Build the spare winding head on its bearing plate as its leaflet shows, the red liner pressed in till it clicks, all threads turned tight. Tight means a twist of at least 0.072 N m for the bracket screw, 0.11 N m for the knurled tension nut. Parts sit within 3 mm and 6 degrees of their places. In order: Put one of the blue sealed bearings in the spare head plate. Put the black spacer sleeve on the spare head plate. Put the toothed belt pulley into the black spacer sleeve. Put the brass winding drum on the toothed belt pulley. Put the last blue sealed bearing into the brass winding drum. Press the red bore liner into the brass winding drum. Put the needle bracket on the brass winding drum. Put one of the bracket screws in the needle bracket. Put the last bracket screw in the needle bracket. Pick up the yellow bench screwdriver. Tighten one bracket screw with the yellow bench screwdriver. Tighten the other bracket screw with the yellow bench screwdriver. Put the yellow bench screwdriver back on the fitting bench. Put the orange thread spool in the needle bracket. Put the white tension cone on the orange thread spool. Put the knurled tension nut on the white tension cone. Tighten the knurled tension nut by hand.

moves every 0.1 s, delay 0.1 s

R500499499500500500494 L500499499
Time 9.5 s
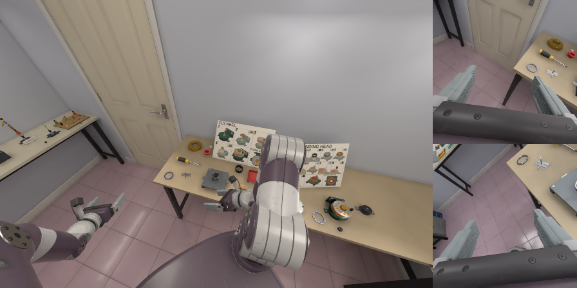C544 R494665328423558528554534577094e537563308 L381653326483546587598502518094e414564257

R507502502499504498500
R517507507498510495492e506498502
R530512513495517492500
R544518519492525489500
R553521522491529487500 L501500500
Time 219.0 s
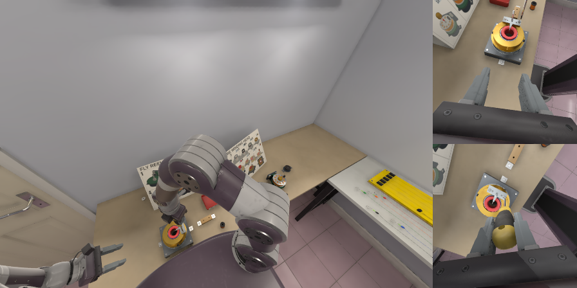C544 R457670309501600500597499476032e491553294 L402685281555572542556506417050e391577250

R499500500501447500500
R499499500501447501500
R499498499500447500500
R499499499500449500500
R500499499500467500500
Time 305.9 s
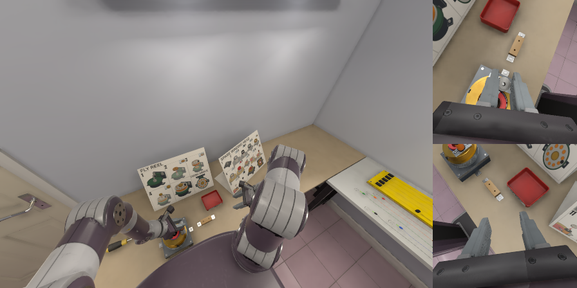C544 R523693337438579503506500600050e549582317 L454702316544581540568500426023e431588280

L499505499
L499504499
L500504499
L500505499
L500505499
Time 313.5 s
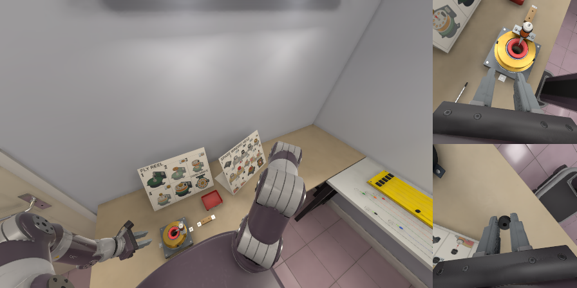C544 R562709349501600501497501400021e549585327 L418696298543581540568500426034e403581266

R447481482499471501500
R446483481499471501500
R446486481500471501500
R446490480500470501500
R445494480499470501500
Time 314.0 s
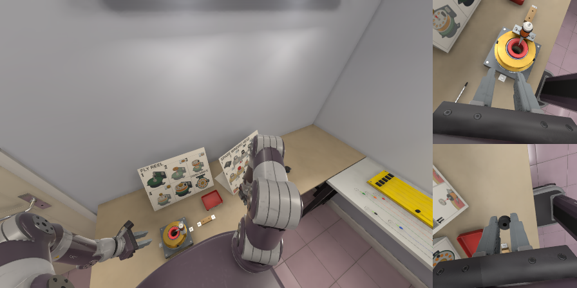C544 R535701340501600501547500412021e530575323 L418696298543581540568500426034e403581266

R444497481499470501500
R443499481499469501500e460499486 Le499500500
R443499480500469501500e460500483
R443499479500470501500e461501483 Le499500500
R443499479499470502500
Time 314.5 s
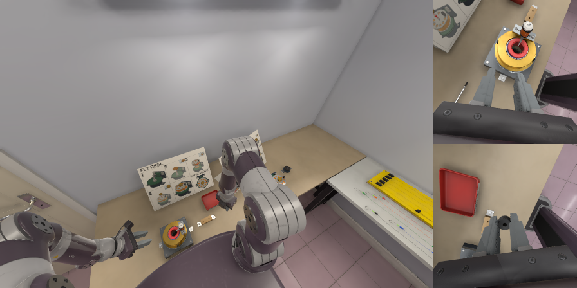C544 R507699331501600501586499449021e509573315 L418695298543581540568500426034e403580267

R443500479499469502500
R444500479499469501500
R444499480499470501500
R444499479499470501500
R444499479499470501500
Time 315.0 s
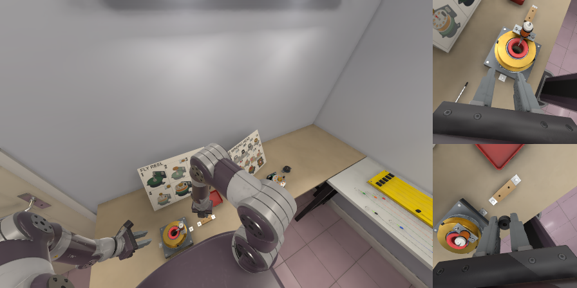C544 R478699322501600500600499501021e491575307 L418695298543581540568500426034e403580267

R446499480499471501500
R451500482499473502500
R466505487500480502500 L501499500
R481509492500489501500
R492507497500495501500
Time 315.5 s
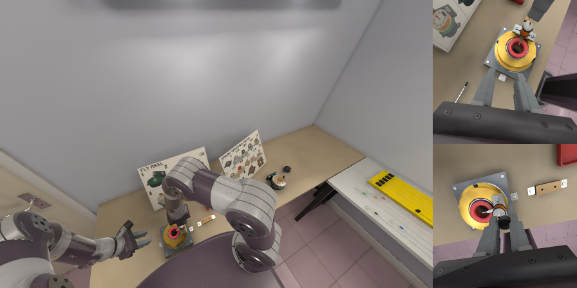C544 R455701314501600501590499544021e480580301 L418695298543581540568500426034e403580267

hold
hold
hold
hold
hold
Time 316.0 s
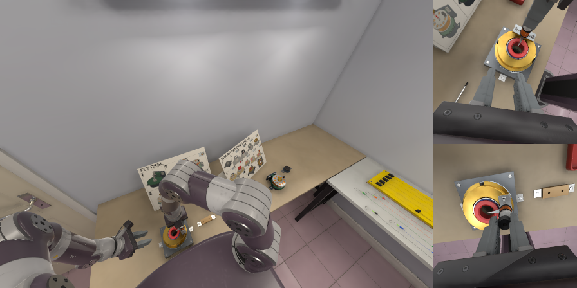C544 R453702314500600500589500546021e479581301 L418695298543581540568500426034e403580267

hold
R503499500
hold
hold
R501500499
hold
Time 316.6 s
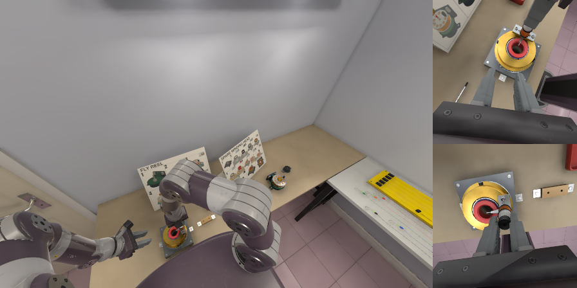C544 R454702314500600500589500546021e479581301 L418695298543581540568500426034e403580267

R501500499
R502502499
R502504498
R501505499
R501505499
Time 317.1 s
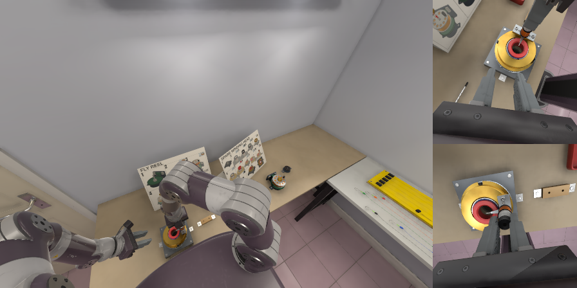C544 R454704313500600500589500546021e478582301 L418695298543581540568500426034e403580267

R501504500
R501503500
R501499499
hold
hold
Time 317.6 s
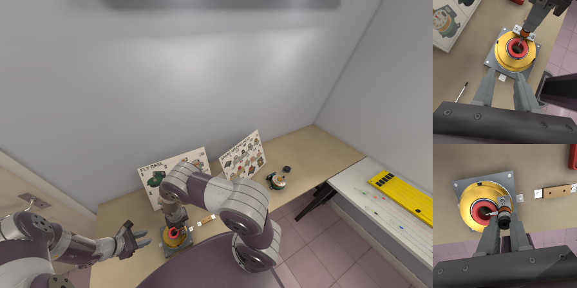C544 R454705313500600500589500546021e478583301 L418695298543581540568500426034e403580267

hold
hold
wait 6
R501500500499524500500
R501500499499548501500
R500500499500559501500
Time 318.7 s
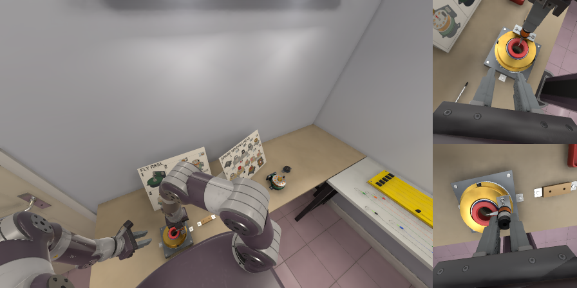C544 R454705313500600500597500525021e478583301 L418695298543581540568500426034e403580267

R500500499500560500500
R500500500499559501500
R500500500499559501500
R500500500499560501500
R500500500500560500500
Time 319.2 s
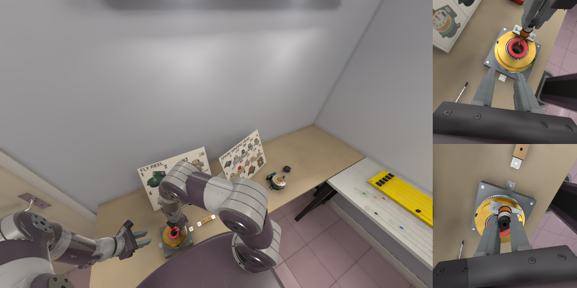C544 R454705313500600500567500426021e477583302 L418695298543581540568500426034e403580267

R501500500499559500500
R501500500499559501500
R501500500499560501500
R501500500499560501500
R501500500499560501500
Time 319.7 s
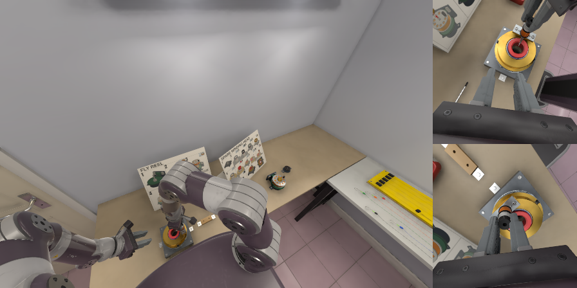C544 R454705314500600500466500406021e477582302 L418695298543581540568500426034e403580267

R501500500499560501500
R501500500499559501500
R501500500499559501500
R501500500499559501500
R501500500500559501500
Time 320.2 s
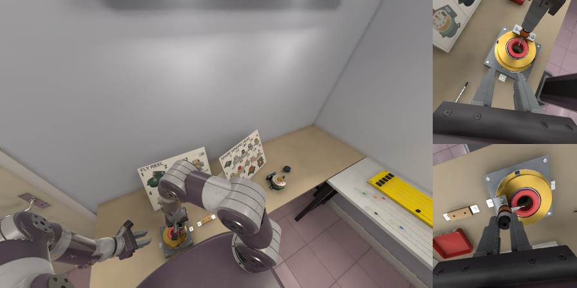C544 R454705314500600500401500486021e476582302 L418695298543581540568500426034e403580267

R501500500500560501500
R501500500500560501500
R501500499500560501500
R501500499500559501500
R501500499499559501500
